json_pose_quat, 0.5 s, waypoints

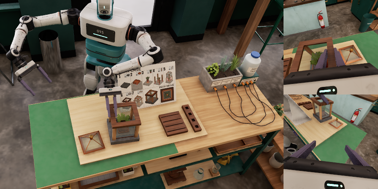R 564 -223 200, 20 76 -62, 97 -26 0, 128. L 603 269 204, 66 39 -64, 50 -86 0, 28. Base. Camera 1596 608 1600, -65 -12 -75, -30 95 11
{"right": {"position": [0.564, -0.223, 0.200], "rotation": [0.267, -0.714, -0.548, -0.345], "gripper": 0.128}, "left": {"position": [0.603, 0.269, 0.204], "rotation": [0.110, -0.874, -0.236, -0.410], "gripper": 0.028}, "base": [0.000, 0.000, 0.000]}

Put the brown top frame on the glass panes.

{"left": {"position": [0.603, 0.270, 0.197], "rotation": [0.110, -0.875, -0.236, -0.408], "gripper": 0.047}}
